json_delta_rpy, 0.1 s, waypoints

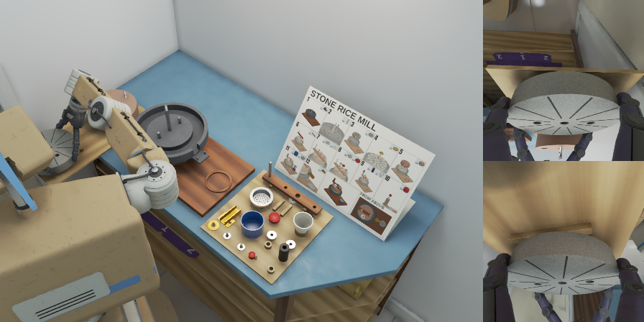R 554 -92 42, -8 52 -85, -99 -14 0, 126, tips 0 -80 144, 0 81 144. L 522 9 41, 23 -46 -86, 89 46 0, 126, tips 0 81 143, 0 -80 144. Base. Camera -673 -163 1229, 58 -28 -77, -43 -90 0

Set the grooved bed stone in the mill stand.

{"right": {"position": {"x": -1.1, "y": 5.2, "z": 5.2}, "rotation": {"roll": 0.4, "pitch": 0.1, "yaw": 0.5}, "thumb": {"thumb_x": 0.0, "thumb_y": 16.1, "thumb_z": 6.1}, "index": {"index_x": 0.0, "index_y": -22.8, "index_z": 7.3}}, "left": {"position": {"x": 1.4, "y": -5.5, "z": 6.7}, "rotation": {"roll": -0.5, "pitch": -0.3, "yaw": -0.3}, "thumb": {"thumb_x": 0.0, "thumb_y": -18.8, "thumb_z": 6.2}, "index": {"index_x": 0.0, "index_y": 25.1, "index_z": 7.3}}}
